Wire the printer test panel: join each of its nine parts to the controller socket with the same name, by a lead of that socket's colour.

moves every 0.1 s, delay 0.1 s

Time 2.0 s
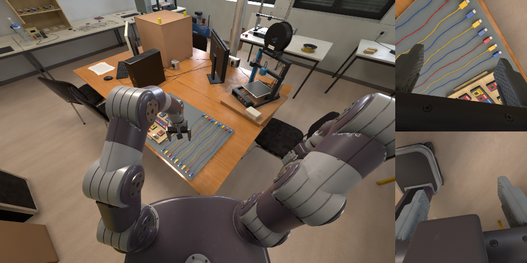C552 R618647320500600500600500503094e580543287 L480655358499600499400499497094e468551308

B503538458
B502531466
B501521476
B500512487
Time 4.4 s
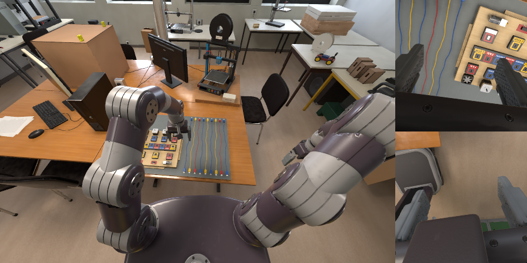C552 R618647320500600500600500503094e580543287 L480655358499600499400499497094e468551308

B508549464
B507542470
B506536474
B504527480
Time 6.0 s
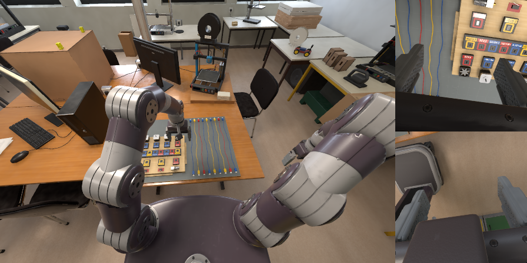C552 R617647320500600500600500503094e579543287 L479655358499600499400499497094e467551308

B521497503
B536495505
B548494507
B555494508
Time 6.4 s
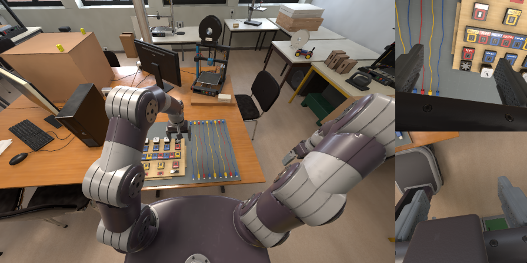C551 R617647321500600500600500503094e579543289 L479655359499600500400499497094e467551310

B556494508
B551494508
B541495506
B527497504
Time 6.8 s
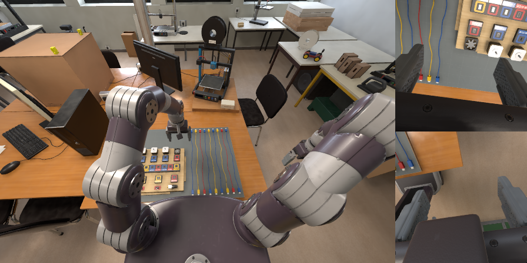C552 R617647319500600499600500503094e579542285 L479655357499600499400499497094e467551306

B511499502
hold
hold
hold
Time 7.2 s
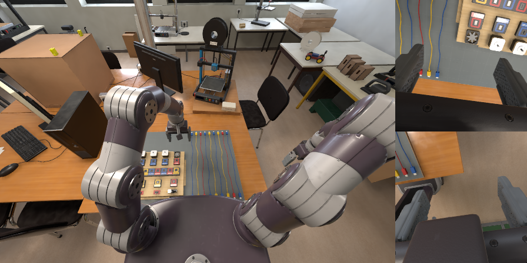C552 R617647320500600500600500503094e579542287 L479655358499600500400499497094e467551308

hold
hold
hold
hold
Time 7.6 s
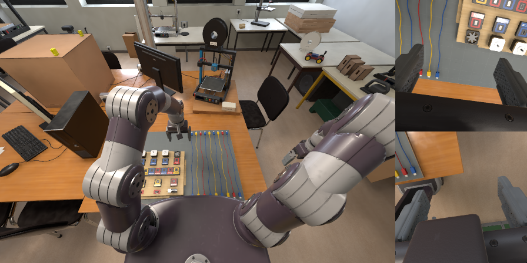C552 R617647320500600500600500503094e579543286 L479655358499600499400499497094e467551307

hold
R495501503501500499460 L501499497502501499460
R490504510503499498460 L503500496504501499460
R482507517505497496460 L506499493508502498460
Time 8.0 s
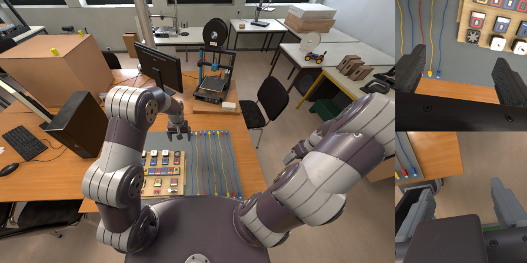C552 R616648322501600501600499504054e578543288 L480655357500600502400500498058e467550307

R475510524507496494474 L509498490512504497470
R467513530509496493500 L512498487515505496500
R462516535511495493500 L514498485516506495500
R461516538511494493500 L515498485517506494500
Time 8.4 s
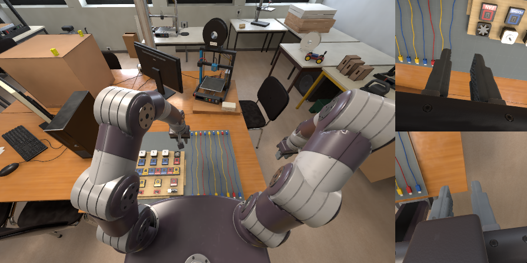C552 R604654335510599513599488509028e572543292 L486655353506598521400505505028e468546298

R461515539511494494500 L515498485517506494500
R459513540511495496500 L515498485517506494500
R458511540511496498500 L515498485517507493500
R456508541511496501500 L515499484517508494500
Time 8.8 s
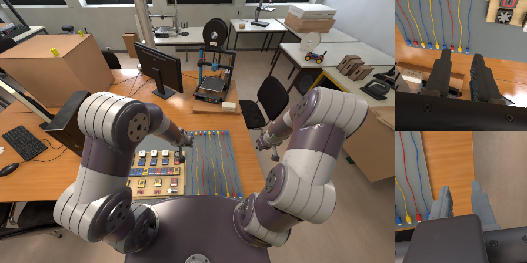C552 R588660351516595528597480513028e565548299 L492654347518588543402511517028e468543289

R455506540511497503500 L515499484515509495500
R456506541510497504500 L513499485513511498500
R456506541510498505500 L511500486511513500500
R456505541509498505500 L509501487509515502500
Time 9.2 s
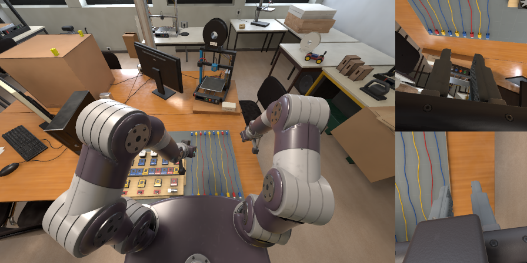C552 R571663369510591541597482514028e557555305 L497654341529578556406510534028e469545286

R456505541509498505500 L508501488507517504500
R456505541508499505500 L506501489506517506500
R456505540507500505500 L506502490505517507500
R457505539504501504500 L506503489505517507500
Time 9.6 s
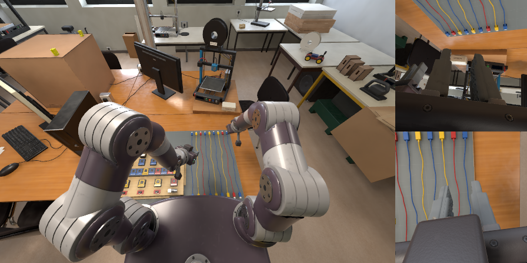C552 R553665386504587550598487514028e550565310 L501655337536575555417499556028e470546286

R458506538501502504500 L505503489505518506500
R458506539499503504500 L505502489504518506500
R458506539499504504500 L505503489504518506500
R458507538498504504500 L505503488504518506500
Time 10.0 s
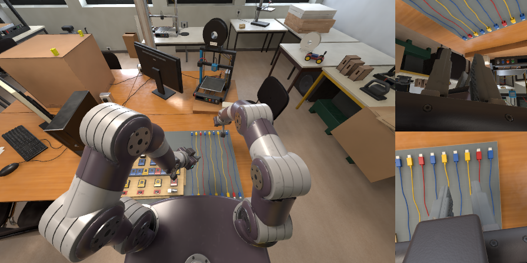C552 R536668402502587549599492509028e542574320 L503657332543575550434488575028e469546286

R458506537498504505500 L505504488504518506500
R462505534498504504500 L505504488503518506500
R468504529499503504500 L504504488503518506500
R477503521500502503500 L504504488502519505500
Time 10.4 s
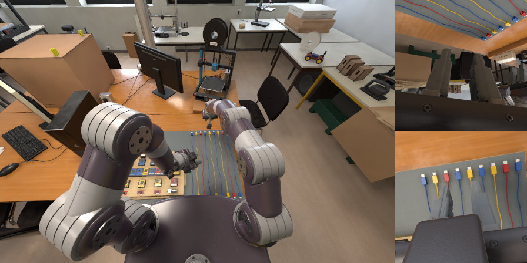C552 R521671416500589546600498504028e534588330 L505658328548577541457479588028e469547287

R485501513500501502500 L504505488502519505500
R494500506 L504505488502518505500
L504505487501518505500
L503505487500519505500
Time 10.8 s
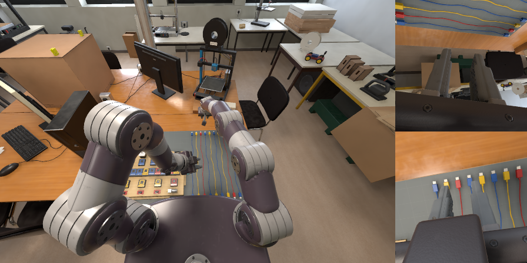C552 R517672420499589545600500503028e532592332 L506661323552580530484475595028e469547290

R500499499 L502506487500519505500
L502506488500519504500
L502506489500518504500
L501506488500518504500
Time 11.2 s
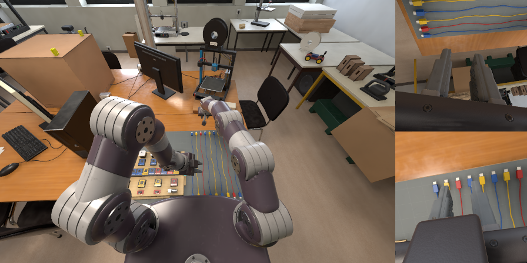C552 R517672420499589545600500503028e532592332 L507663318553583515512475596028e470548294

L501506487499519504500
L501506488499519504500
L501506489499519504500
L501506489498519503500
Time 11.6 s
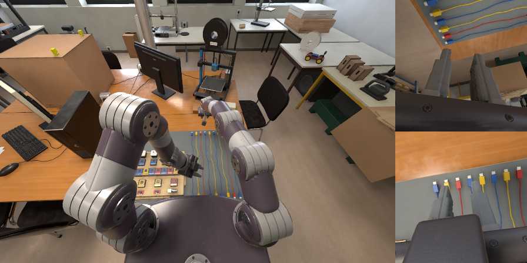C552 R517672420499589545600500503028e532592332 L507666314550586500539477589028e472549298

L500505489498518503500
L500505488498519503500
L499506488498519504500
L499506489498519504500
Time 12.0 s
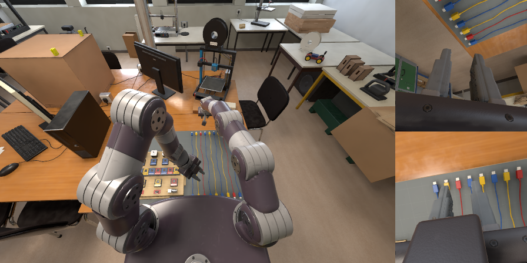C552 R517672420499589545600500503028e532592332 L507669309544588484563482576028e475550303

L499505490498519503500
L499505490498519503500
L498505490498519503500
L498505490498518504500
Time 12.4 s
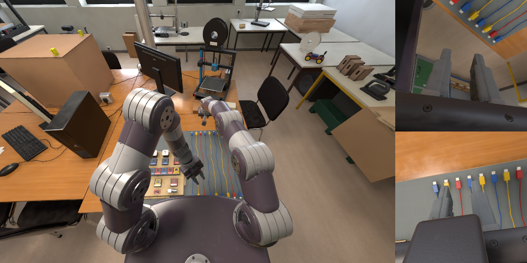C552 R517672420499589545600500503028e532592332 L506671306534590471582488556028e479552306

L498505490498518504500
L498505491498519504500
L498504492498519503500
L498504492497519503500
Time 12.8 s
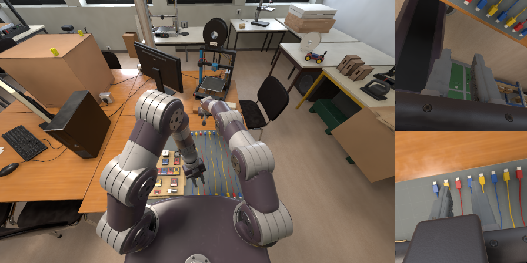C552 R517672420499589545600500503028e532592332 L505673302519590461594494532028e484555307

L497504492498518503500
L497504492498516503500
L498503494499514503500
L498502495499510502500
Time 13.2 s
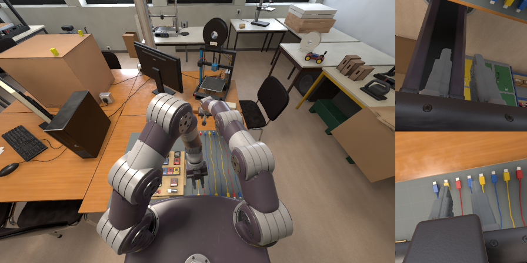C552 R516672420499589545600500503028e532592332 L504675300505589455600499509028e489558307

L499501497500507501500
hold
hold
hold
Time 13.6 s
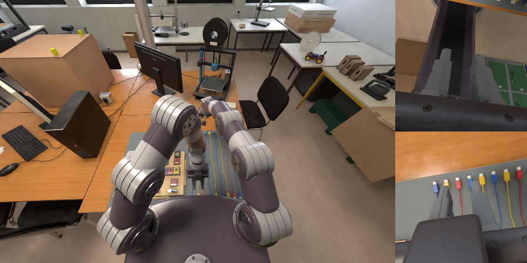C552 R516672420499589545600500503028e532592332 L504675299502589455600500503028e490558307

hold
hold
R500498498 L500499498
hold
R499498498 L499499498
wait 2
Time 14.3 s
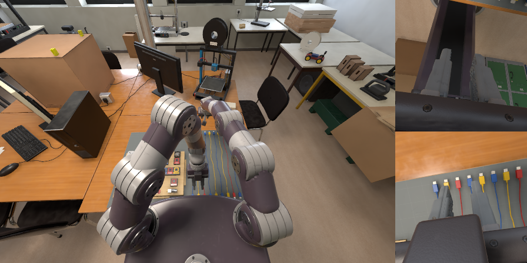C552 R516671420499589545600500503028e532592332 L504675299502589455600500503028e490558307

R500499499 L500500499
R500502499e500504501 L500503499e500505501
R500508499e500510501 L500508499e500510501
R500514499e500517501 L500514499e500516500
